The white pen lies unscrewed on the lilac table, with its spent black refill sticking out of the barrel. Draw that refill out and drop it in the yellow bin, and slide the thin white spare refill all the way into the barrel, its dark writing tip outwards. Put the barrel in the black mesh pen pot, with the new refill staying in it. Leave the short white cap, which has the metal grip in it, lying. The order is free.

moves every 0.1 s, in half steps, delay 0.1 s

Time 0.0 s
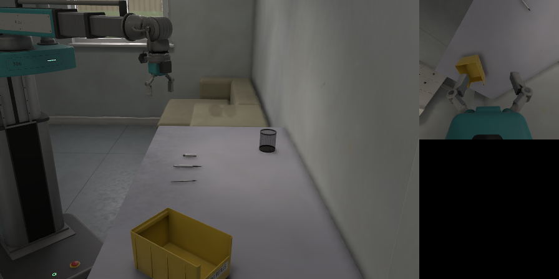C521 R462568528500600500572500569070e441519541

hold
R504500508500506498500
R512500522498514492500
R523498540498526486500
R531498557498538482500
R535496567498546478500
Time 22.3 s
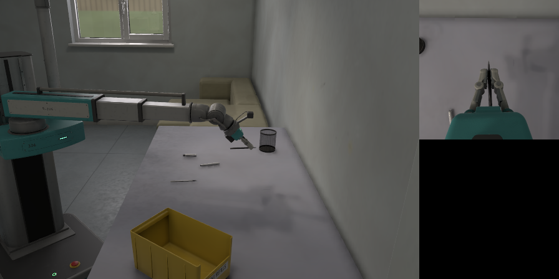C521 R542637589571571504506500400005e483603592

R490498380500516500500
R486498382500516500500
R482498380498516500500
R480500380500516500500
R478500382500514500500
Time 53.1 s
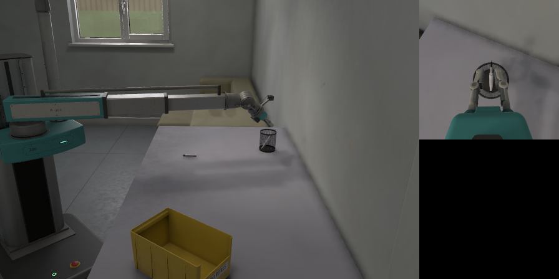C521 R574640675564570532544501410018e519607656

R500446500e498456500
R500448500e500456500
R500458500e504456502
R500474500e504470502
hold
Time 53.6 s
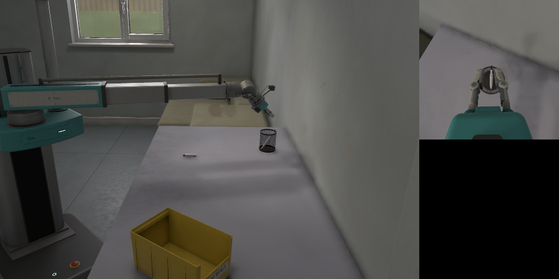C521 R574628675563571531544501410018e519594656

hold
hold
hold
R488500498500500500540
R476500496500500500540
R466498493500500500540
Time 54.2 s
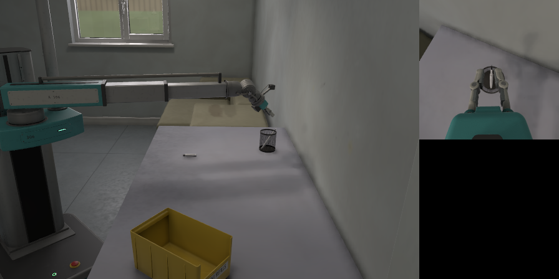C521 R574628675563571531544501410018e518593656

R462500493500500500540
R466500495500500500540
R474500496500500500533
R488500498
hold
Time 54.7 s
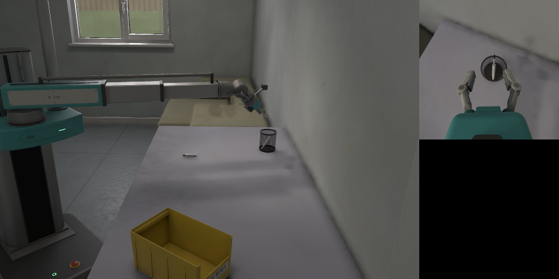C521 R565628673563571531544501410054e510593655

hold
hold
hold
hold
hold
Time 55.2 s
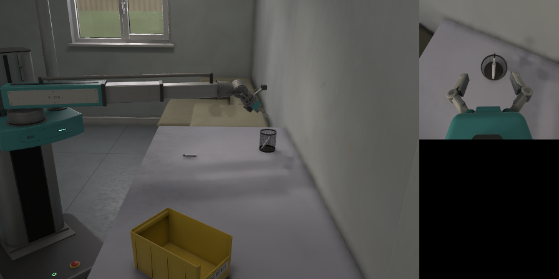C521 R565628673563571531544501410070e509593655

hold
hold
hold
hold
hold
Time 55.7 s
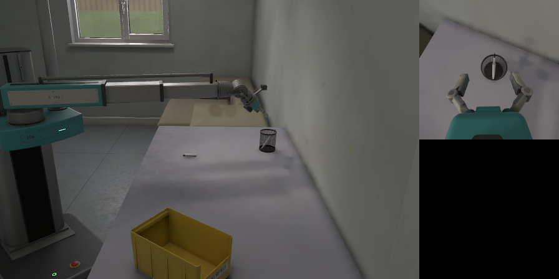C521 R565628673563571531544501410070e510593655

done
